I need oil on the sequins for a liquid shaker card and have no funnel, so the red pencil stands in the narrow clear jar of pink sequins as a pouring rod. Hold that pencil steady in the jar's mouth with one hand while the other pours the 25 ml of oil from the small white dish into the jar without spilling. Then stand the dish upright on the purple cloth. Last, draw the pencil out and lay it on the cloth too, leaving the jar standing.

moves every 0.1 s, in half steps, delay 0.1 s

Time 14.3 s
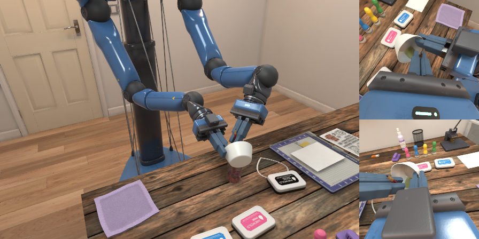C530 R533612390537528411408496461005e451606494 L540611400453568443430510570006e539588506

R498496507480500498500
R498496507481502500500
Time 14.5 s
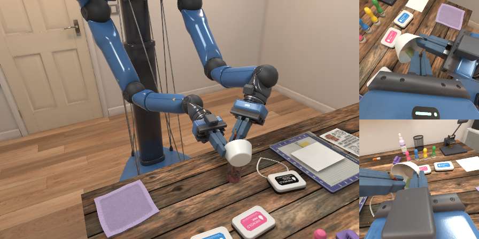C530 R533611391537520409408494461005e450607495 L540611400453568443430510570006e539588506

R500496506483500499500
R502496506485500498500
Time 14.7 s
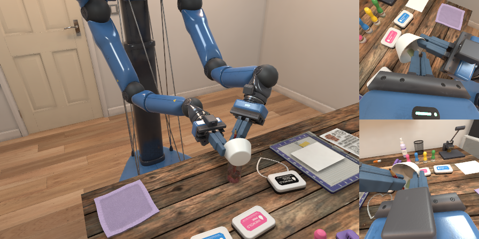C530 R532611392536514408408491462005e450607496 L540611400453568443430510570006e539588506

R499498504489500499500
hold
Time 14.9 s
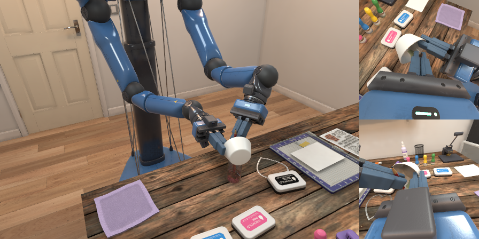C530 R533611392537508407408490462005e449608497 L540611400453568443430510570006e539588506

hold
hold
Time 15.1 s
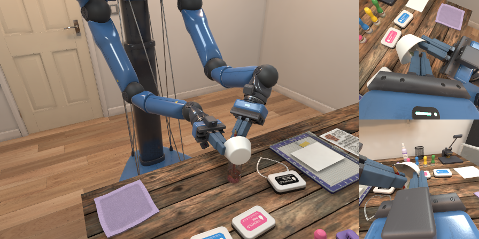C530 R533611393537506407408489463005e449608497 L540611400453568443430510570006e539588506

hold
hold
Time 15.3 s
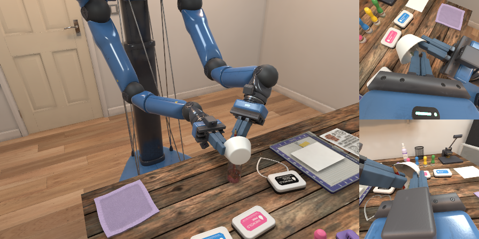C530 R533611393537506407408489463005e449608497 L540611400453568443430510570006e539588506

R501500496506500500500
R501500491515500500500
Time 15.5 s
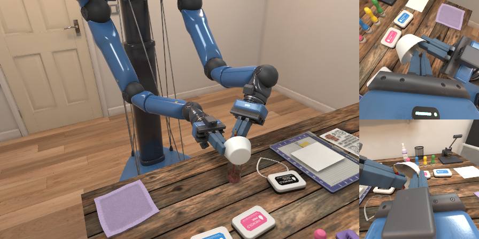C530 R533611393537506407408489463005e449608497 L540611400453568443430510570006e539588506

R500502485526502503500
R501504483534500502500
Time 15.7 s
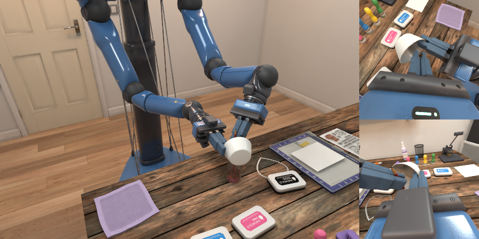C530 R533611391537511408408491462005e450607496 L540611400453568443430510570006e539588506

R504502484537500503500
R502504487537500503500
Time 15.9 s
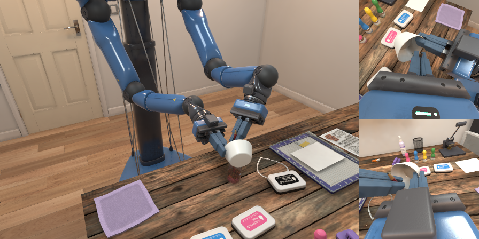C530 R533611389536523410408495462005e451606494 L540611400453568443430510570006e539588506

R501504489539500503500
R501502491539498503500
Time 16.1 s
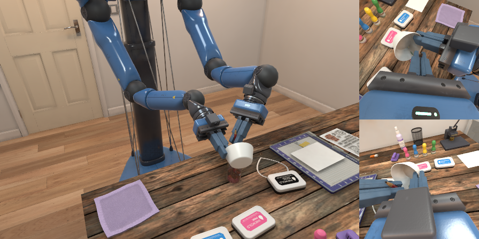C530 R533612388536536414408499461005e453604491 L540611400453568443430510570006e539588506

R501502489539498503500
R500504487539500503500
